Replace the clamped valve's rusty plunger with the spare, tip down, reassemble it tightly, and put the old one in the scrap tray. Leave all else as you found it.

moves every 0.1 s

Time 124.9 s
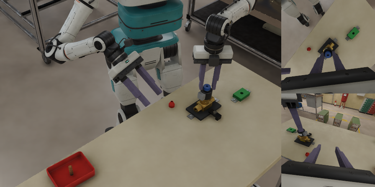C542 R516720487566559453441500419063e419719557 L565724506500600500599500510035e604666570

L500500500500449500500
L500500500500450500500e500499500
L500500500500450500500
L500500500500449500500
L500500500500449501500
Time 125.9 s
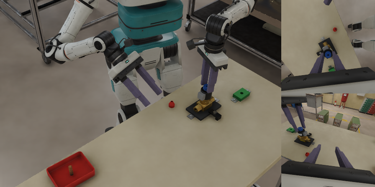C542 R516720487566559453441500419063e419719557 L565724506500600500456500590035e603668570

L500501500500490500500
hold
L500500500500501500480
hold
L500500500500500500500
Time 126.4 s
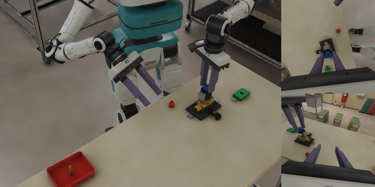C542 R516720487566559453441500419063e419719557 L565724506500600500448500586035e603668570

hold
hold
hold
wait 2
L500500500500523500500
L500500500500547500500
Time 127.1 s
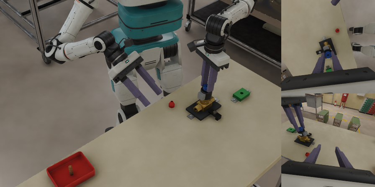C542 R516720487566559453441500419063e419719557 L565724506500600500461500592026e603668570

L500500500500554500500e501494500
L500500500500554500500
L500500500500555500500
L500500500500555500500
L500500500500554500500
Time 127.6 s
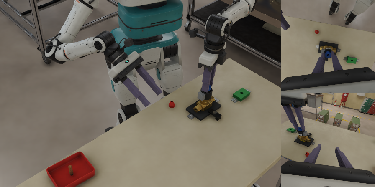C542 R516720487566559453441500419063e419719557 L565724506500600500560500580026e604667570

L500500500500554500500e500495499
L500500500500555500500
L500500500500555500500
L500500500500554500500
L500500500500554500500
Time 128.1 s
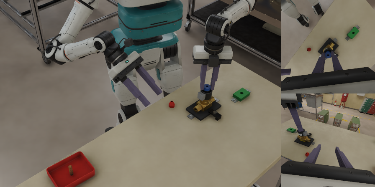C542 R516720487566559453441500419063e419719556 L565724506500600500599500489026e604666570

L500500500500555500500e501497501
L500500500500555500500
L500500500500554500500
L501500500500554500500
L501500500500555500500e501497500
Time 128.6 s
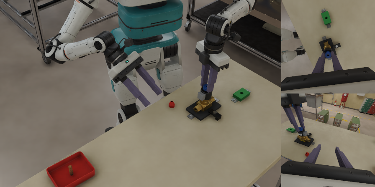C542 R516720487566559453441500419063e419719557 L565724506500600500540500408026e604665570

L501500500500555500500
L501500500500554500500
L501500500500554500500
L501500500499555500500e502497500
L501500500499555500500
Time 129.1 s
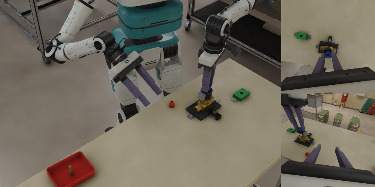C542 R516720487566559453441500419063e419719557 L565724506500600500440500420026e604664570

L501500500500554500500
L500500499500554500500
L500500499500555501500e501498500
L500500499500551501510
L500500500500531501500
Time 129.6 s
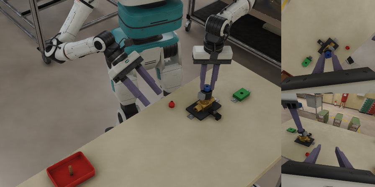C542 R516720487566559453441500419063e419718557 L565724507500600500400500500026e604664570

L500500500500511501500
hold
L500500500500496500500
L500500500500476500500
L499500500500456500500
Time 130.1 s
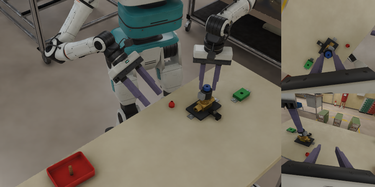C542 R516720487566559453441500419063e419718557 L565724506500600500400500503036e604664570

L500500500500447500500e501499500
L500500500500446500500
L500500500500445500500
L500500500500445500500e501501500
L500500500500446500500
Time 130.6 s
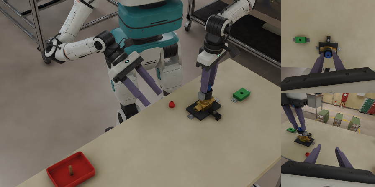C542 R516720487566559453441500419063e419719557 L565724506500600500446500416036e604664570

L500500500500446500500
L500500500500445500500e500499499
L500500500500445500500
L500499500500446500500
L500500500501446500500
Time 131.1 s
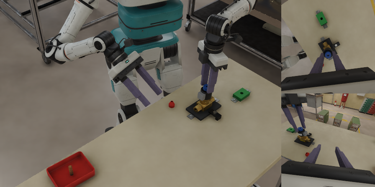C542 R516720487566559453441500419063e419719557 L565724506500600500546500411036e604665570

L500500500501445500500e499499500
L500501500500445500500
L500500500500446500500
L500500500500446500500
L500500500500445500500e500501500
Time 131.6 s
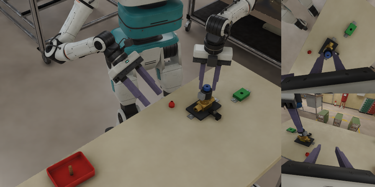C542 R516720487566559453441500419063e419719557 L565724506500600500600500495036e604666570

L500500500500445500500
L500500500500446500500
L500500500500446500500e501500501
L500500500500445500500
L500500500500445500500
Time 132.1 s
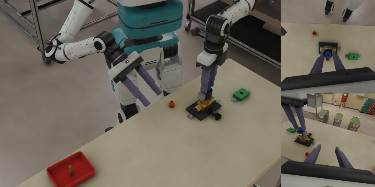C542 R516721487566559453441500419063e419719557 L565724506500600500554500584036e603666570

L500500500500446500500
L500500500500446500500e500500500
L499500500500445500500
L500500500500449500500
L500500500500469501500
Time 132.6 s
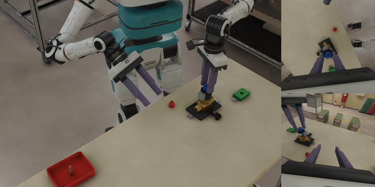C542 R516720487566559453441500419063e419719557 L565724506500600500456500590036e603668570

L500500500499490500500
hold
L500500500500500500480
hold
hold
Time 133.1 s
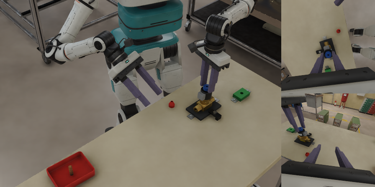C542 R516720487566559453441500419063e419719557 L565724506500600500448500585027e603668570

hold
hold
hold
L500500500500523500500
L500500500500547500500e501497501
L500501500500554500500
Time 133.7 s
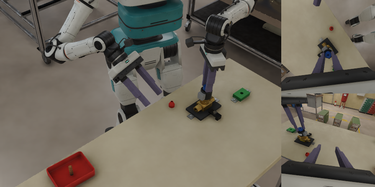C542 R516720487566559453441500419063e419718557 L565724506500600500491500600026e603668570

L500501500500554500500
L500500500500555500500
L500500500500555500500e501496500
L500500500500554500500
L500500500500554500500
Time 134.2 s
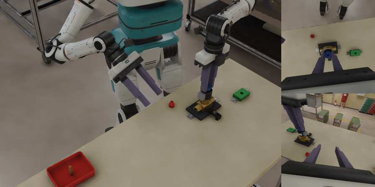C542 R516720487566559453441500419063e419719557 L565724506500600500581500558026e604666570

L500500500500555500500
L500500500500555500500e501497501
L500500500500554500500
L500500500500554500500
L500500500500555500500
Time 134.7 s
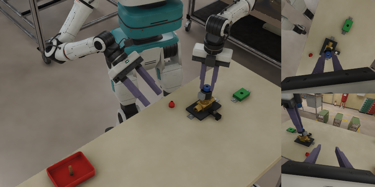C542 R516720487566559453441500419063e419719557 L565724506500600500591500458026e604666570

L500500500500555500500e501496500
L500501500500555500500
L500501500500554500500
L500501500500554500500
L500501500500555500500e501497500
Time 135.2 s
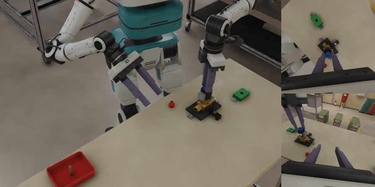C542 R516720487566559453441500419063e419719556 L565724506500600500509500400026e604665570

L500500500500555500500
L501500500500554500500
L501500500500554500500
L500500500500555500500
L500500500500555500500e501498500
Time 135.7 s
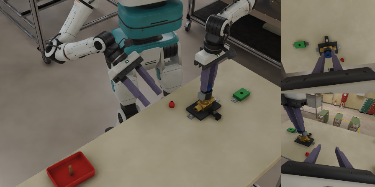C542 R516720487566559453441500419063e419719557 L565724506500600500418500442026e604665570

L500500500500555500500
L500501500500554500500
L500500500500550500510e500499499
L500500500500532500500
hold
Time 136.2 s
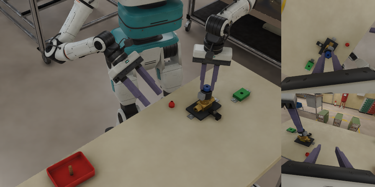C542 R516720487566559453441500419063e419719557 L565724506500600500402500519026e604664570

hold
hold
hold
L500500500500496500500
L500500500500477500500
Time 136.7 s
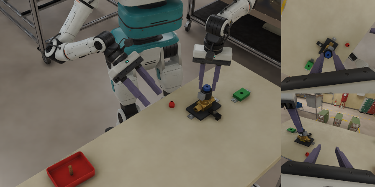C542 R516720487566559453441500419063e419719557 L565724506500600500401500511036e604664570

L500500500500456500500e500500499
L500500500500447500500
L500500500500446500500
L500501500500446500500e501500500
L500501500500445500500
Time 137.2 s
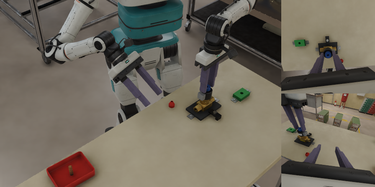C542 R516720487566559453441500419063e419719557 L565724506500600500437500422036e604664570

L500500500500445500500
L500500500500446500500e500500500
L500500500500446500500
L500499500500445500500
L500500500501445500500e499500500
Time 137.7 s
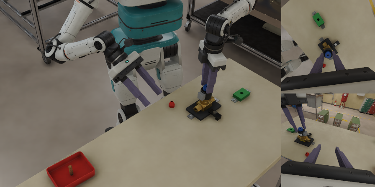C542 R516720487566559453441500419063e419719557 L565724506500600500536500407036e604665570

L500500500501446500500
L500500500500446500500
L500500500500445500500
L501500500500445500500e501498500
L500500500500446500500
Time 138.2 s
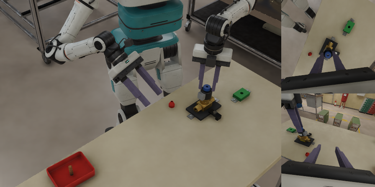C542 R516721487566559453441500419063e419719557 L565724506500600500599500485036e604665570

L500500500500446500500
L500500500500445500500
L500500500500445500500
L500500500500446500500e500499500
L500500500500446500500
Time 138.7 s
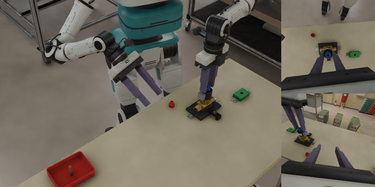C542 R516720487566559453441500419063e419719557 L565724506500600500563500578036e603666570

L500500500500445500500
L500501500500445500500
L500500500500450500500
L500500500500469500500
Le502498501
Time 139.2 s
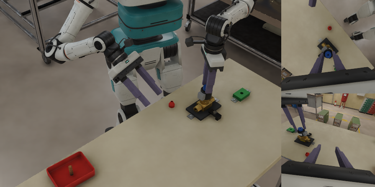C542 R516720487566559453441500419063e419719557 L565724506500600500488500599036e603668570

hold
L500500500499500500479
hold
L500500500
hold
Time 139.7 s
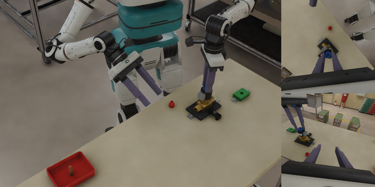C542 R516720487566559453441500419063e419719557 L565724506500600500487500599026e604668570

hold
hold
L500500500500523500500
L500500500500547500500e500496499
L500500500500554500500
L500500500500554500500
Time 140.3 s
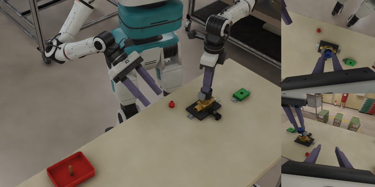C542 R516720487566559453441500419063e419719557 L565724506500600500551500586026e604667570

L500500500500555500500
L500500500500555500500e500495499
L500500500500554500500
L500500500500554500500
L500500500500555500500
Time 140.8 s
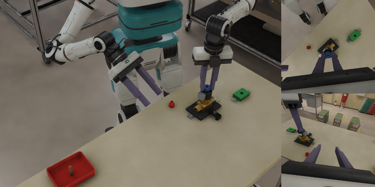C542 R516720487566559453441500419063e419719556 L565724506500600500600500499026e604666570

L500500500500555500500
L500500500500554500500e501496501
L500500500500554500500
L501500500500555500500
L501500500500555500500
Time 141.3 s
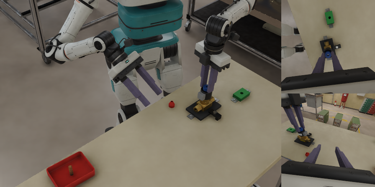C542 R516720487566559453441500419063e419719557 L565724506500600500549501413026e604665570

L501500500499554500500
L501500500499554500500e502496500
L501500500499555500500
L501500500499555500500
L501500500499554500500
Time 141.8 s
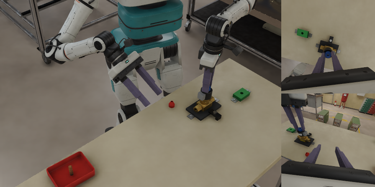C542 R516720487566559453441500419063e419719557 L565724506500600501449500414026e604665570

L501500500499554500500
L501500499499555500500e502496500
L501500499499555500500
L501500499499554501500
L500500499500550501510
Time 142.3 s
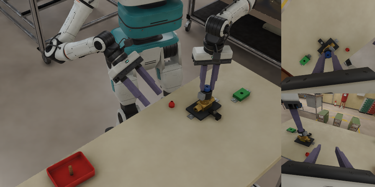C542 R516720487566559453441500419063e419718557 L565725507500600500400500491026e604664570

L500500499500531501500
L500500499500511501500
L500500500
L499500501500496500500
L500500500500477500500
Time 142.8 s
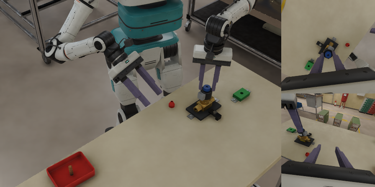C542 R516720487566559453441500419063e419718557 L565724506500600500401500512036e604664570

L500500500500456500500e501499500
L500500500500447500500
L500500500500445500500
L500500500500445500500e501500500
L500500500500446500500
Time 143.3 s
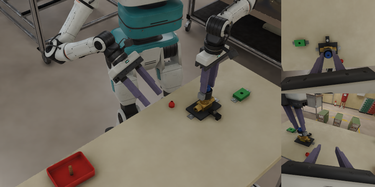C542 R516720487566559453441500419063e419719557 L565725506500600500437500422036e604665570

L500500500500446500500
L500500500500445500500e500499499
L500500500500445500500
L500500500500446500500
L500500500501446500500
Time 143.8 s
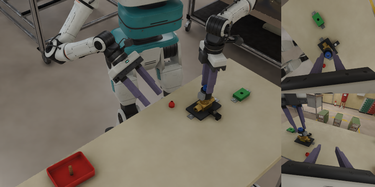C542 R516720487566559453441500419063e419719557 L565725506500600500536500407036e604665570

L499500500501445500500e498499499
L499500500500445500500
L500500500500446500500
L501500501500446500500
L500500500500445500500e500501500
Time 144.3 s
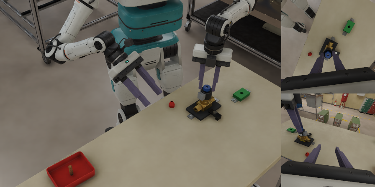C542 R516720487566559453441500419063e419719557 L565724506500600500599500485036e604666570

L500500500500445500500
L500500500500446500500
L500500500500446500500e500499500
L500500500500445501500
L500500500500445501500
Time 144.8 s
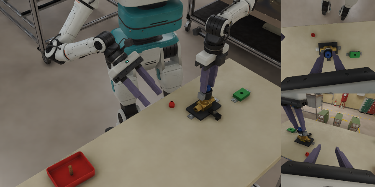C542 R516720487566559453441500419063e419719557 L565725506500600500562500578036e604666570

L500500500500446500500
L500500500500446500500
L500500500500445500500e500500500
L500500500500445500500
L500500500500450500500
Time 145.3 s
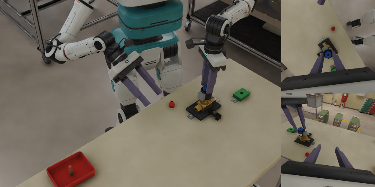C542 R516720487566559453441500419063e419719557 L565724506500600500465500593036e603667570

L500501500500469500500
L500500500500489500500
hold
L500500500500500500480
hold
hold
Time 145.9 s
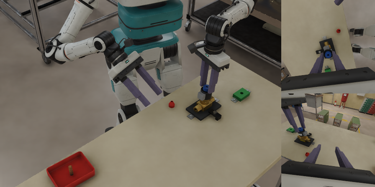C542 R516720487566559453441500419063e419719557 L565725506500600500448500585036e603668570

hold
hold
hold
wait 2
L500500500500524500500
L500500500500547500500e501495500
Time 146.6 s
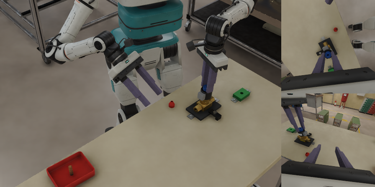C542 R516720487566559453441500419063e419719557 L565725506500600500471500596026e603668570

L500500500500554500500
L500500500500554500500
L500500500500554500500
L500500500500555500500e500496499
L500500500500555500500
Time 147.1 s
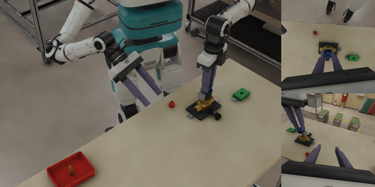C542 R516720487566559453441500419063e419719556 L565725506500600500560500580026e604666570

L500500500500554500500
L500500500500554500500
L500500500500555500500e500497500
L500500500500555500500
L500500500500555500500
